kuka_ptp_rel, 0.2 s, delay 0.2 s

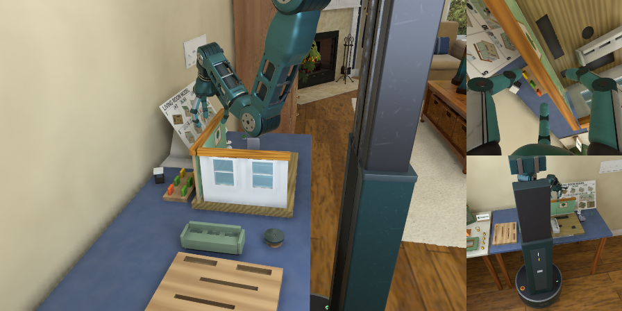R joints 40 16 115 -13 -93 -164, 382 -289 242, 1 -1 -100, -48 88 -1, 83, tips 0 -51 152, 43 25 153, -43 25 152. Torso joints 788. Base. Camera 87 760 631, 18 -88 -44, -98 -18 -5

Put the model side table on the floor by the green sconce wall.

PTP_REL {A1 -3.34, A2 5.51, A3 -3.32, A4 0.49, A5 -2.47, A6 -0.42}
GRIP(83.0)
